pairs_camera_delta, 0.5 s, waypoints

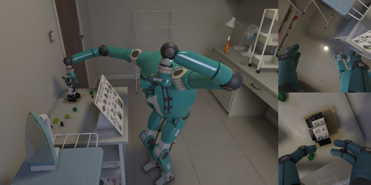R -561 -45 1637, 1 87 50, -87 -23 43, 36, tips 0 -28 129, 12 29 131, -12 21 129. L 80 46 861, -18 91 38, -55 -41 73, 126, tips 0 75 145, 12 -74 147, -12 -74 147. Base. Camera 1618, -1 -87 -49

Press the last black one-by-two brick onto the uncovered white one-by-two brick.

R: position x=+36 y=-42 z=+24 rotation rx=+0.4 ry=+26.6 rz=+14.8 grip=+1 thumb thumb_x=+0 thumb_y=+0 thumb_z=+0 index index_x=+0 index_y=-3 index_z=+0 middle middle_x=+0 middle_y=+5 middle_z=+2 | L: position x=+0 y=+0 z=+0 | base forward=+0 left=+0 turn_left=+0.0
